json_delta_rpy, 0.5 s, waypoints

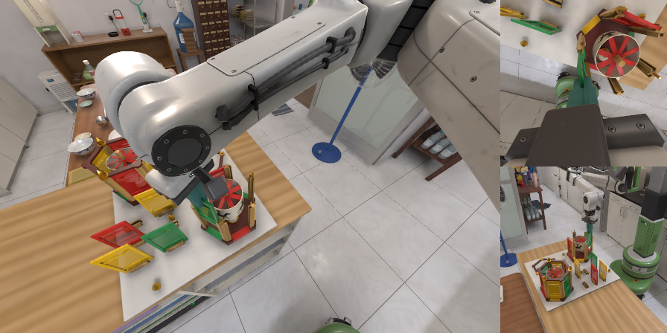R 708 171 1089, -1 0 -100, 52 -86 0, 4. Base. Camera 508 158 1407, 54 -31 -78, -49 -87 0

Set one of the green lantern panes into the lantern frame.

{"arm": {"position": {"x": -0.4, "y": -0.4, "z": -83.9}, "rotation": {"roll": 0.0, "pitch": -0.1, "yaw": 0.1}, "grip": 0.00}, "base": {"forward": -0.2, "left": 0.1, "turn_left": 0.0}}
